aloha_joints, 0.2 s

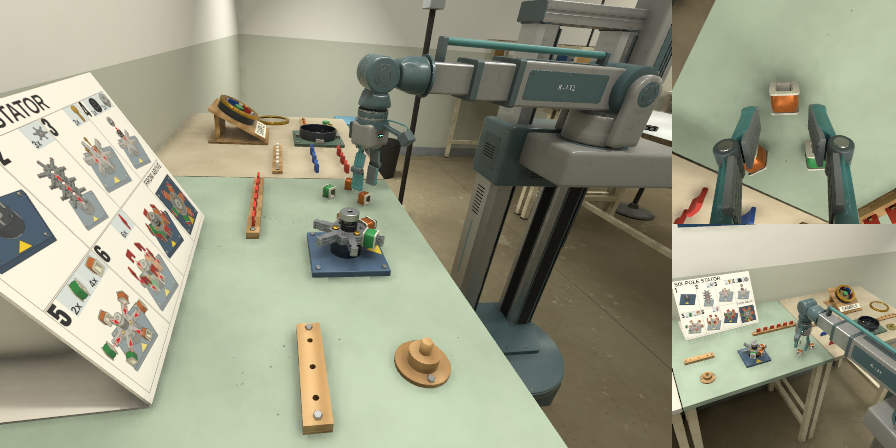R joints 83 91 73 74 0 -90 57, 122 -603 905, 0 0 -100, 64 -77 0, 40. Torso joints 636. Camera 885 -799 1204, -87 16 -47, 14 99 7
[1.451, 1.581, 0.073, 0.074, -0.002, -1.578, 0.992, 0.42, 0.636]

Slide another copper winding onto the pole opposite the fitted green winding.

[1.451, 1.549, 0.073, 0.074, -0.002, -1.544, 0.991, 0.42, 0.636]
